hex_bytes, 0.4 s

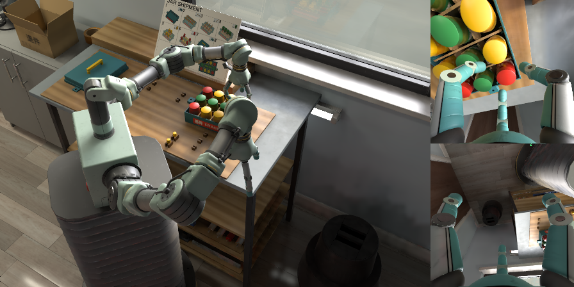R 48 1066 917, 0 100 0, -32 0 95, 142, tips 0 -82 147, 71 41 147, -71 41 147. L 76 1341 1590, 0 100 0, 34 0 94, 67, tips 0 42 146, 36 -20 146, -36 -20 146. Base. Camera 2340, -2 72 70, 100 2 0

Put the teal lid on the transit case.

80680D7FB800800800000800800800800800800800800800CB786F7AA8008015ED82F800800800800800800800800800800800800
